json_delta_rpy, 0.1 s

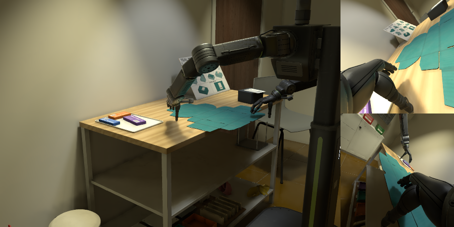R 263 -99 820, 19 24 -95, 59 74 30, 81, tips 12 -11 103, 18 89 104, 3 90 105, -11 90 102, -24 88 86. L 561 267 854, 22 -23 -95, -65 69 -32, 81, tips 13 11 103, 18 -89 104, 3 -90 105, -11 -90 102, -24 -88 86. Base. Camera -521 1587 1339, 62 -73 -27, -76 -64 -1

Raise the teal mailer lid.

{"right": {"position": {"x": -1.5, "y": 1.1, "z": -0.7}}}
